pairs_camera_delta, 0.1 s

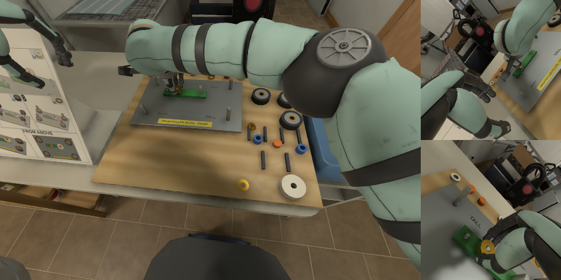R -106 -162 497, 3 51 86, 14 -85 50, 21, tips 13 23 104, 18 56 106, 2 57 106. L -253 -112 253, 3 52 85, -29 82 -49, 42, tips 12 -12 104, 17 -66 105, 3 -67 105. Base. Head 7 42. Camera 393, -3 -52 -85

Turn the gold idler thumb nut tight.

R: position x=+2 y=+0 z=-1 rotation rx=-0.1 ry=+0.3 rz=+0.0 grip=+2 thumb thumb_x=+0 thumb_y=-2 thumb_z=+0 index index_x=-1 index_y=+1 index_z=+0 middle middle_x=+0 middle_y=+1 middle_z=+0 | L: position x=+0 y=+0 z=+0 grip=+1 thumb thumb_x=+0 thumb_y=+0 thumb_z=+0 index index_x=+0 index_y=+1 index_z=+0
